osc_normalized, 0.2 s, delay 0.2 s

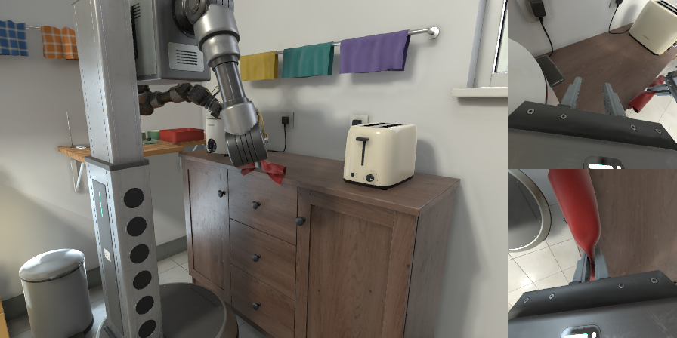R 349 -178 837, 34 -2 -94, 94 -3 34, 10. L 480 91 989, 55 -64 -54, -76 -65 0, 40. Base. Camera -480 -952 1080, 70 68 -23, 70 -72 -1

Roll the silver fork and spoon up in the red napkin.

[0.101, 0.001, -0.011, 0.000, 0.000, 0.000, 0.91, 0.000, 0.000, 0.000, 0.000, 0.000, 0.000, 0.27, 0.000, 0.000, 0.000]
